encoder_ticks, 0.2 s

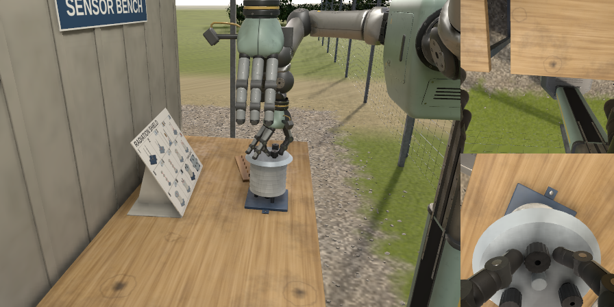R joints 93 37 -109 120 -72 -9 141, 430 -148 208, 4 3 -100, 86 51 5, 28, tips 0 -23 144, 23 84 143, 0 22 146, -23 87 141. L joints 156 51 -140 113 -84 36 -134, 448 353 496, 0 0 -100, 0 -100 0, 126, tips 0 76 145, 23 -74 147, 0 -74 147, -23 -74 147. Torso joints 940. Base. Camera 396 996 660, 15 -91 -38, -99 -16 0
3107,2472,806,3419,1231,1947,3650,28,0,-23,144,23,84,143,0,22,146,-23,87,141,3825,2631,457,3333,1095,2458,527,126,0,76,145,23,-74,147,0,-74,147,-23,-74,147,940,0,0,2048

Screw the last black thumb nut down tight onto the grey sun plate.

3126,2474,783,3417,1255,1962,3405,29,0,-24,144,23,93,137,0,23,146,-23,95,135,3825,2630,457,3332,1095,2459,526,126,0,76,145,23,-74,147,0,-74,147,-23,-74,147,939,0,0,2048
